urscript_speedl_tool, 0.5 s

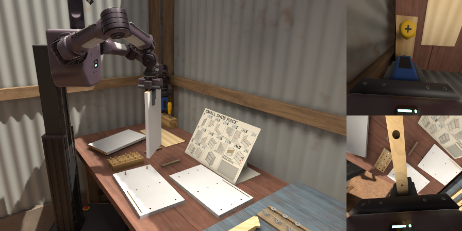R -108 335 1232, 0 100 -1, 96 -1 -28, 16. L -74 552 1971, 0 100 0, -83 0 -56, 42. Base. Camera 711, 0 31 95, 100 -1 0

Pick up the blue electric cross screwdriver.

speedl(in_tool([-0.006, 0.007, -0.048, -0.01, 0.00, -0.02]), a=5) # right
rq_move(255) # right
speedl(in_tool([0.000, -0.002, -0.047, 0.00, 0.00, 0.00]), a=5) # left
rq_move(181) # left
set_base([0.000, 0.000, 0.000])
